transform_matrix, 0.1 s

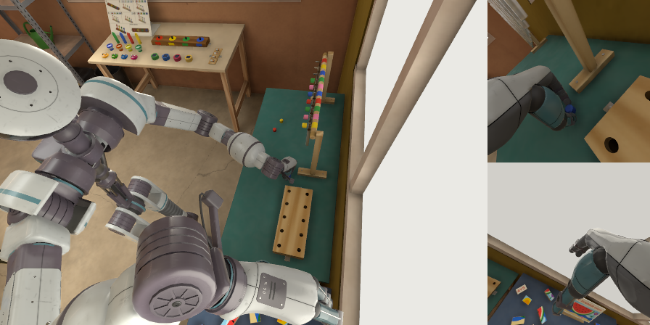R 710 -264 745, 0 0 -100, 100 0 0, 119, tips 21 -14 152, 30 130 154, 6 130 155. L 619 386 21, 0 0 -100, -33 -94 0, 9, tips 22 -38 153, 23 -80 155, 8 -55 93. Base. Camera 717 -313 1253, -24 50 -83, 96 26 -13
right matrix: -0.001 1.000 0.003 0.710 1.000 0.001 0.000 -0.264 0.000 0.003 -1.000 0.745; gripper: 0.119; thumb: 0.021 -0.014 0.152; index: 0.030 0.130 0.154; middle: 0.006 0.130 0.155
left matrix: 0.943 -0.332 -0.002 0.619 -0.332 -0.943 0.003 0.386 -0.003 -0.002 -1.000 0.021; gripper: 0.009; thumb: 0.022 -0.038 0.153; index: 0.023 -0.080 0.155; middle: 0.008 -0.055 0.093
base: 0.000 0.000 0.000

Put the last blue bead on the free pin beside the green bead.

left matrix: 0.943 -0.332 -0.001 0.619 -0.332 -0.943 0.003 0.386 -0.002 -0.003 -1.000 0.021; gripper: 0.004; thumb: 0.022 -0.042 0.153; index: 0.024 -0.077 0.155; middle: 0.008 -0.054 0.092
